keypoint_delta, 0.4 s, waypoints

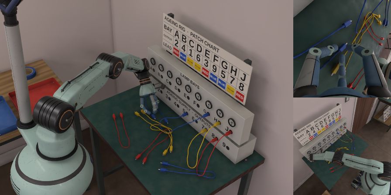R 28 1300 1504, 25 77 -59, -65 -32 -69, 25, tips 0 -21 146, 18 10 146, -17 10 146. Base. Camera 2090, 0 63 78, 100 0 0

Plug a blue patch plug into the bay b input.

R506518486500500500500500500m500500500 B500500500
